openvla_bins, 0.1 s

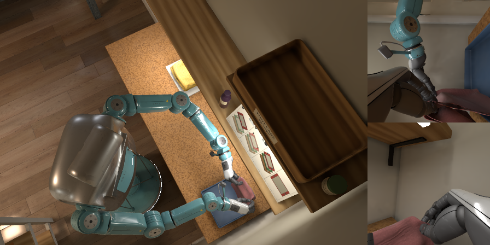R 323 387 1504, 63 -6 78, 70 47 -53, 0, tips 16 42 122, 20 56 125, 4 57 124. L 274 295 1534, 68 60 42, 19 -69 70, 0, tips 12 -40 125, 20 -50 126, 4 -51 126. Base. Camera 1698, -1 -30 -95

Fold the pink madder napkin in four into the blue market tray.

126 129 129 128 129 128 0 128 128 128 128 128 128 128 128 128 127 129 129 129 130 128 0 128 128 128 128 128 128 128 128 128 128 128 128
